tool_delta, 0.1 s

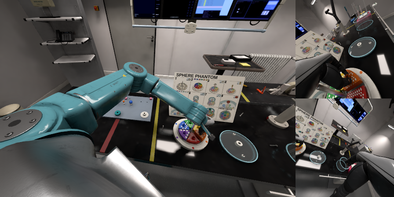R 473 139 -68, 0 100 0, 63 0 77, 96, tips 15 -12 123, 21 106 124, 4 106 125. L 295 488 275, 7 100 -6, -86 2 -51, 2, tips 16 -35 124, 16 -58 126, 6 -45 63. Base. Head 39 42. Camera 565, 0 67 74, 100 0 0

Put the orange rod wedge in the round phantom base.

R500500500 L499500506500500500498t501492497i501509497m500500500 B500500500
